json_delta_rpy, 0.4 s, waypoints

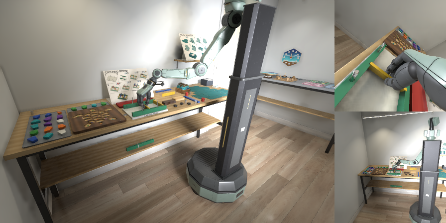R 283 634 46, 4 2 -100, -6 100 1, 5, tips 20 42 149, 31 66 150, 9 65 149, -14 52 67. Base. Camera -779 1112 488, 77 -50 -39, -54 -84 1

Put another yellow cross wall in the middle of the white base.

{"arm": {"position": {"x": -0.4, "y": -0.2, "z": -3.9}, "grip": 0.00, "thumb": {"thumb_x": 0.2, "thumb_y": 16.6, "thumb_z": -5.3}, "index": {"index_x": -2.1, "index_y": -8.1, "index_z": -2.9}, "middle": {"middle_x": -1.1, "middle_y": -9.7, "middle_z": -5.2}, "ring": {"ring_x": 0.0, "ring_y": 0.0, "ring_z": -0.1}}}
